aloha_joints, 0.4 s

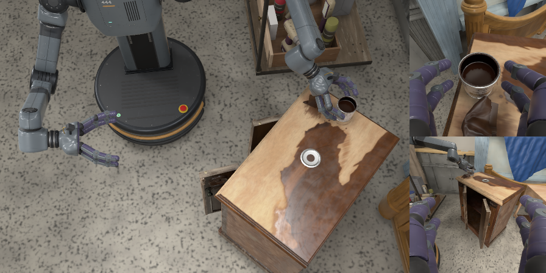R joints 28 22 -4 109 100 -91 41, 616 -54 921, -2 97 -26, 100 4 8, 151, tips 22 -87 176, 22 87 176, -22 87 176, -22 -87 176. L joints 86 113 -94 104 -141 47 -23, 506 799 779, 51 66 -56, 79 -61 0, 96, tips 22 57 176, 22 -58 176, -22 -58 176, -22 58 176. Torso joints 426. Camera 1278 255 2366, -40 0 -92, 9 100 -4
[1.494, 1.967, -1.641, 1.809, -2.457, 0.826, -0.396, 0.64, 0.022, 0.057, 0.176, 0.022, -0.058, 0.176, -0.022, -0.058, 0.176, -0.022, 0.058, 0.176, 0.495, 0.391, -0.070, 1.901, 1.753, -1.583, 0.708, 1.00, 0.022, -0.087, 0.176, 0.022, 0.087, 0.176, -0.022, 0.087, 0.176, -0.022, -0.087, 0.176, 0.426]

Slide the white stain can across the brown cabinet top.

[1.513, 1.938, -1.692, 1.770, -2.487, 0.799, -0.371, 0.49, 0.022, 0.046, 0.176, 0.022, -0.046, 0.176, -0.022, -0.046, 0.176, -0.022, 0.047, 0.176, 0.495, 0.391, -0.069, 1.901, 1.754, -1.583, 0.708, 1.00, 0.022, -0.087, 0.176, 0.022, 0.087, 0.176, -0.022, 0.087, 0.176, -0.022, -0.087, 0.176, 0.425]
